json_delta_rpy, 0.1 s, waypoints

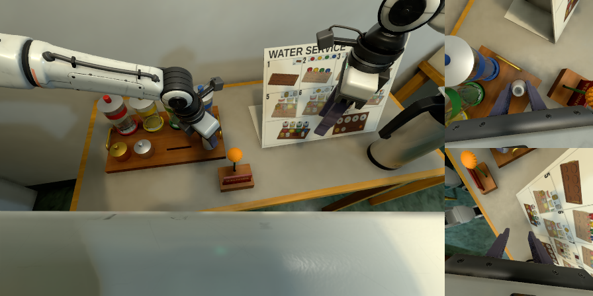R 432 -255 178, -1 0 -100, 91 -42 -1, 52. L 459 44 52, 18 -17 -97, -68 -73 0, 39. Base. Head 0 60. Camera 136 0 556, 50 0 -87, 0 -100 0

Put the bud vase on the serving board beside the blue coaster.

{"right": {"position": {"x": -0.1, "y": 0.4, "z": 0.1}, "rotation": {"roll": -0.1, "pitch": -0.2, "yaw": -0.2}}, "left": {"position": {"x": 0.2, "y": 0.1, "z": -0.2}, "rotation": {"roll": 0.0, "pitch": 0.0, "yaw": -0.6}, "grip": 0.43}, "head": {"pan": -0.4, "tilt": -0.5}}
